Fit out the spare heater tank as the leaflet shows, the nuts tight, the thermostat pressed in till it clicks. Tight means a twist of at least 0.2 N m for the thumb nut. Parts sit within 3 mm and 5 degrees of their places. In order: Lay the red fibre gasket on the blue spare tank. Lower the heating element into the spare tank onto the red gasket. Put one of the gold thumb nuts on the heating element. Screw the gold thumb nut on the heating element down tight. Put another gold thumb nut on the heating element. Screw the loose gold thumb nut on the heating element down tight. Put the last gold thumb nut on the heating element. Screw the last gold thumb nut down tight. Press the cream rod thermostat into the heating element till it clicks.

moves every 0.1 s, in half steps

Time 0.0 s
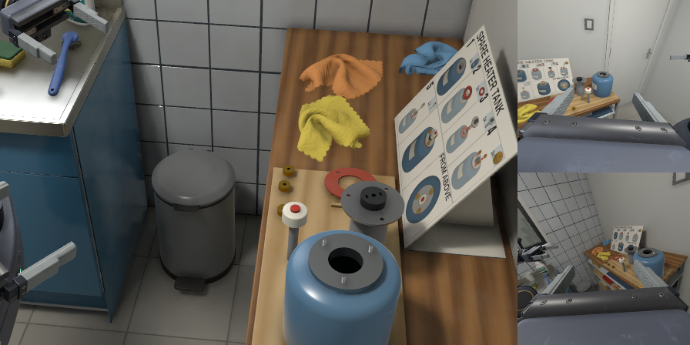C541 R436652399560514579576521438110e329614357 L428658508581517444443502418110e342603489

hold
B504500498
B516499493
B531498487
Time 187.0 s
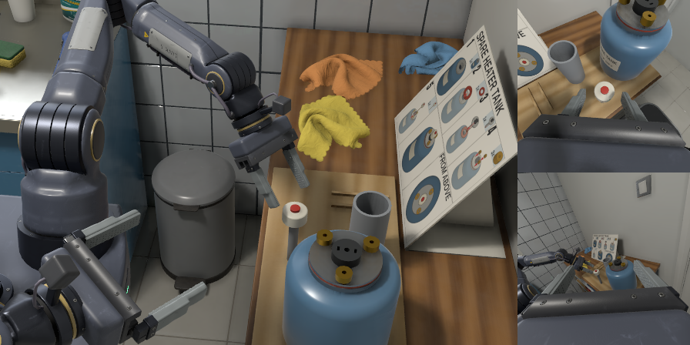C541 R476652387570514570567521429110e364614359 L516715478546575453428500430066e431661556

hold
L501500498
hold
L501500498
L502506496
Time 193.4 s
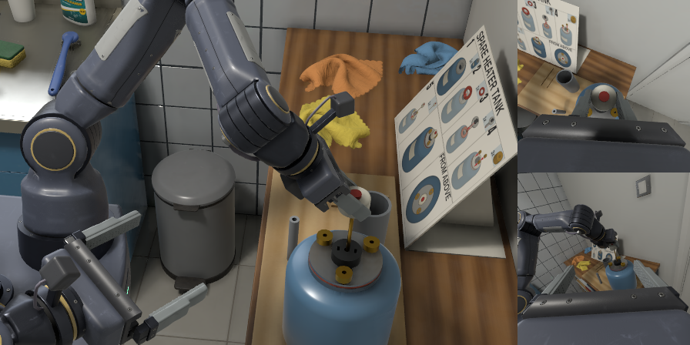C541 R476652386570514570567521429110e364614359 L537677434565575516524499403043e475619498

L497560501500500500500
L497568501e529526496
L497560501
L497550501
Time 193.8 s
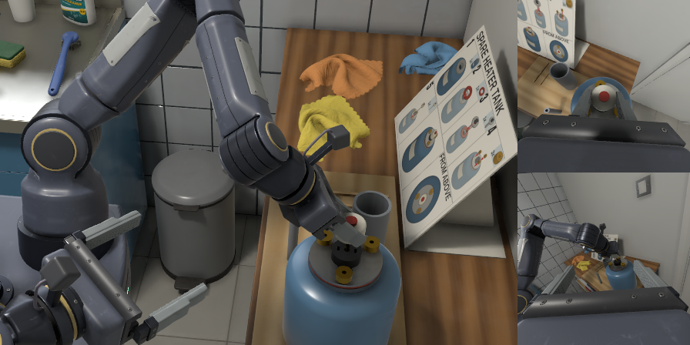C541 R476652386570514570567521429110e364614359 L537691434564575516525500403043e480624497

L497534501
L497520501
L497510501
hold
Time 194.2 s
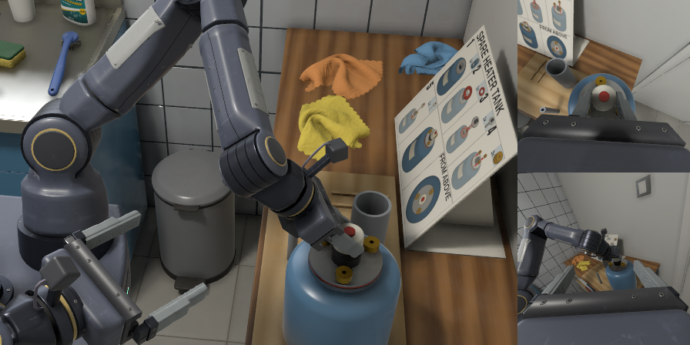C541 R476652386570514570567521429110e364614359 L537695434564575516524500403043e482626496

hold
L500498500
hold
hold
L497498501
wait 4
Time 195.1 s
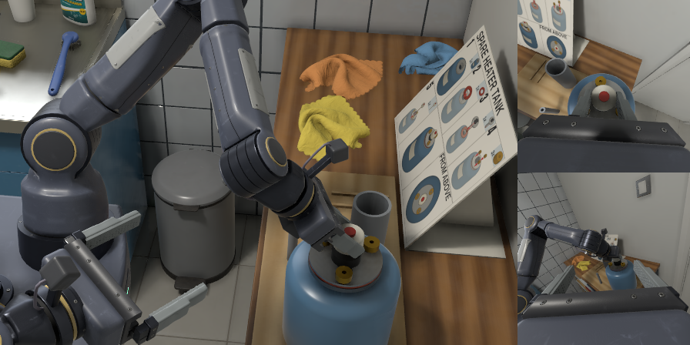C541 R476652386570514570567521429110e364614359 L537695434564575516524500403043e482626496

L497500501499500497500
L497502501
L497504501
L497504501
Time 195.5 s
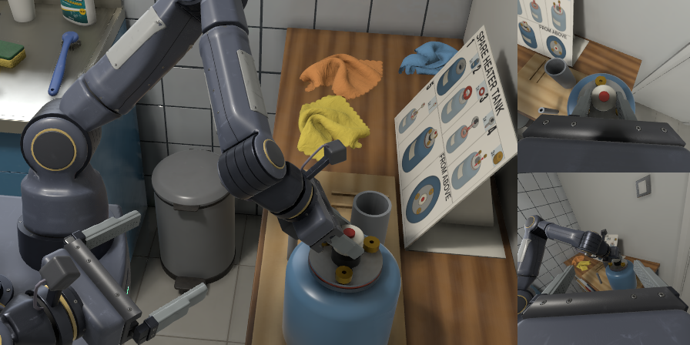C541 R476652386570514570567521429110e364614359 L537696434565574516525499403043e482626496

L497504501
L499504502
L499504502
hold
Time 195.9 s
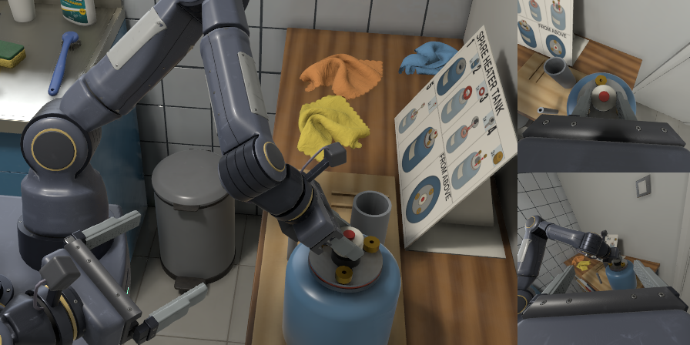C541 R476652386570514570567521429110e364614359 L537697434565574516524499403043e483626496

hold
hold
L498504499
L497510501
L497512501
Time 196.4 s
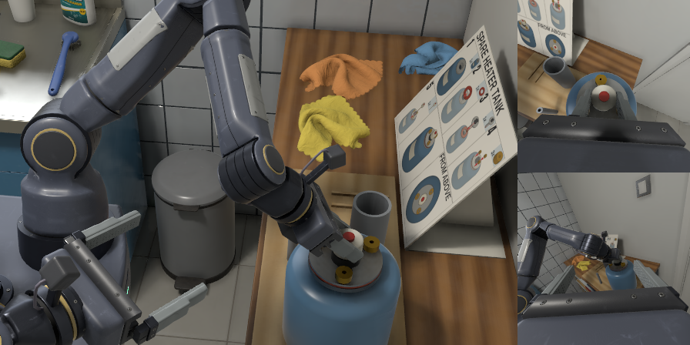C541 R476652386570514570567521429110e364614359 L537698434565574516524499403043e483627496

L497514501
L497522501
L497528501
L497534501
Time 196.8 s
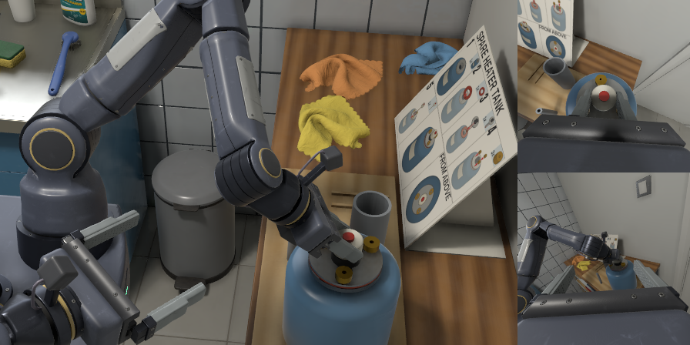C541 R476652386570514570567521429110e364614359 L537698434567573516525499403043e484627495

L499540502
L499538502499500506500
hold
hold
L499528502
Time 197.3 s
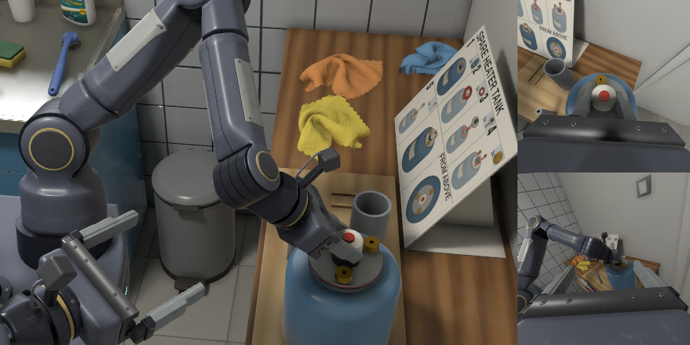C541 R475652386570514570567521429110e364614359 L537698434568571517525499403043e484627495

L497518501
L497508501
L497500501
L497496501
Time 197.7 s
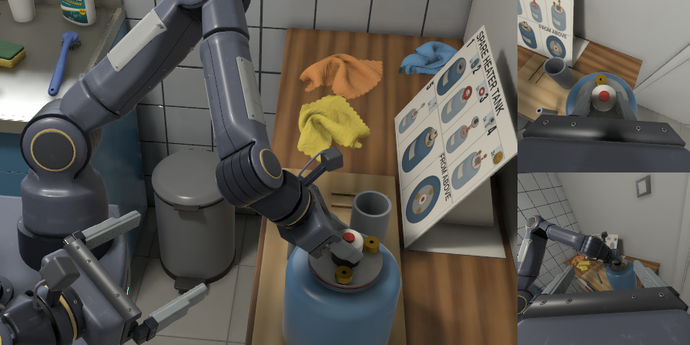C541 R476652386570514570567521429110e364614359 L537698434566573517525500403043e483626495

L497494501e504502506
hold
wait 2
L497496501500500500515
L497498501
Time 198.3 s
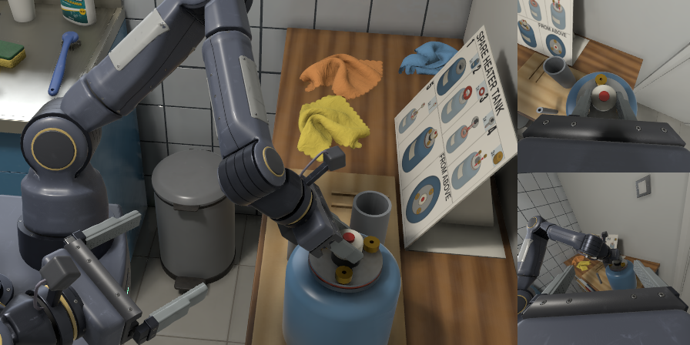C541 R476652386570514570567521429110e364614359 L537698434565574516525500403043e484627496

hold
hold
hold
L497500501
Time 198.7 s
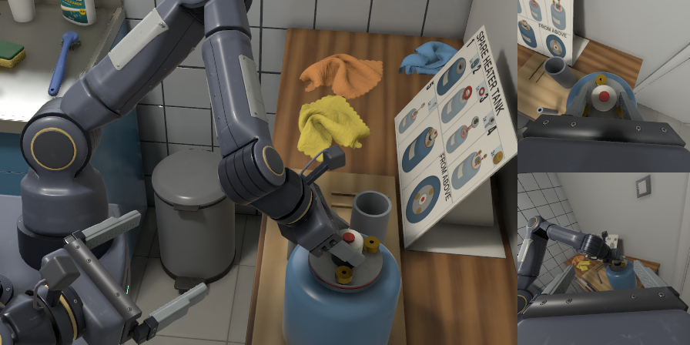C541 R476652386570514570567521429110e364614359 L537698434565574516525500403058e484627496

hold
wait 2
L497492501
L494482499
L489462499
